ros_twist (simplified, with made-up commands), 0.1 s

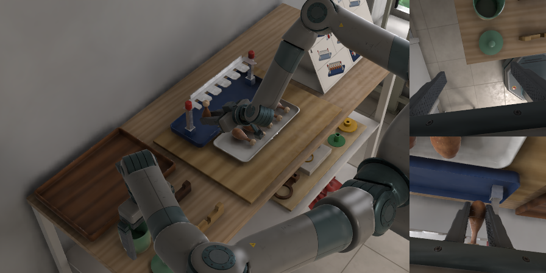R 750 1 93, 82 0 -57, 0 100 -1, 29. L 479 523 242, 0 0 -100, 0 -100 0, 128. Base. Camera -166 1007 1415, 47 -51 -72, -75 -66 -3

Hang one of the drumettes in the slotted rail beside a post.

right_twist: {linear: {x: 0.077, y: -0.001, z: -0.009}, angular: {x: 0.00, y: 0.00, z: 0.00}}
right_gripper: {position: 0.027}
left_twist: {linear: {x: 0.000, y: 0.000, z: 0.000}, angular: {x: 0.00, y: 0.00, z: 0.00}}
left_gripper: {position: 0.128}
cmd_vel: {linear: {x: 0.000, y: 0.000}, angular: {z: 0.00}}
